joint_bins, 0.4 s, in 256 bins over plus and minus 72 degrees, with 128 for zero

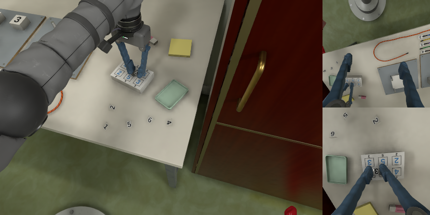R joints 73 -7 52 26 90 118 139, 695 -262 50, -12 3 -99, 19 98 0, 19. L joints 92 15 -81 94 135 -123 96, 492 -12 237, 0 0 -100, 44 90 0, 124. Camera 314 -488 582, 45 19 -87, 27 -96 -7

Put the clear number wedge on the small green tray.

124 127 126 150 115 142 70 0 128 128 128 128 128 128 128 255
